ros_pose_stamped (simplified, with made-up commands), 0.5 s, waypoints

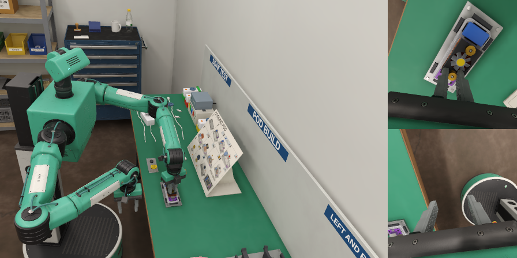R 402 -362 112, 1 0 -100, -97 -24 -1, 55. L 580 -165 52, 0 1 -100, 81 58 0, 14. Base. Camera 587 -1340 1167, 5 84 -54, 100 1 10
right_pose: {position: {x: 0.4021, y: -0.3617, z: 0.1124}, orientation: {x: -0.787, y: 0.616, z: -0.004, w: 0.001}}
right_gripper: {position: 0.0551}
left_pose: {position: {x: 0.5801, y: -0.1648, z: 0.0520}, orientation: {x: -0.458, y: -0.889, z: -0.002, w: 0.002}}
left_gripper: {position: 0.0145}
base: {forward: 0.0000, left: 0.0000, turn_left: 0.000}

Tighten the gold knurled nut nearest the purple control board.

right_pose: {position: {x: 0.4025, y: -0.3615, z: 0.1123}, orientation: {x: -0.787, y: 0.616, z: -0.004, w: 0.001}}
left_pose: {position: {x: 0.5805, y: -0.1649, z: 0.0518}, orientation: {x: -0.458, y: -0.889, z: -0.002, w: 0.003}}
left_gripper: {position: 0.0295}
base: {forward: 0.0000, left: 0.0001, turn_left: 0.000}
